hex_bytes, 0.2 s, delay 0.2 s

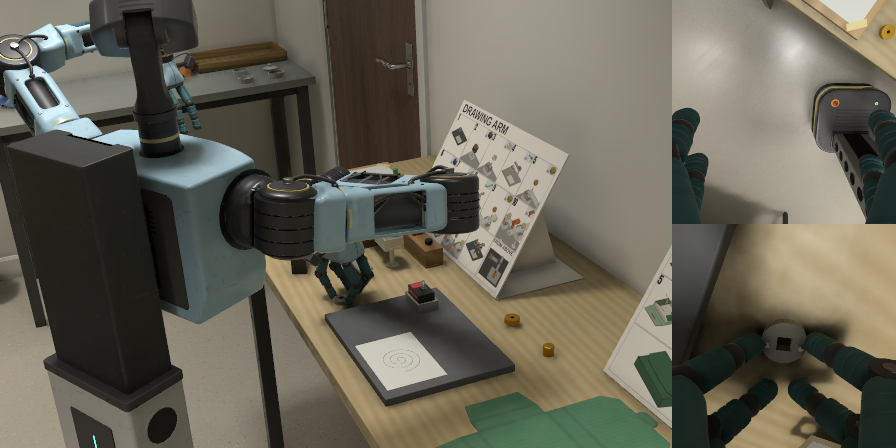R -41 813 1523, 5 100 7, -75 -1 66, 27, tips 19 -21 131, 19 22 131, -19 11 129, -19 -13 129. L -401 540 1832, 0 100 0, 77 0 -64, 112, tips 19 66 131, 19 -66 131, -19 -66 131, -19 66 131. Base. Camera 830, -3 40 91, 100 8 0

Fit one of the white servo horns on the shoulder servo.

7826D56CC810803897E44800800800800800800800800800800800800800800800800800800000800800800800800800800800800800800800800800800
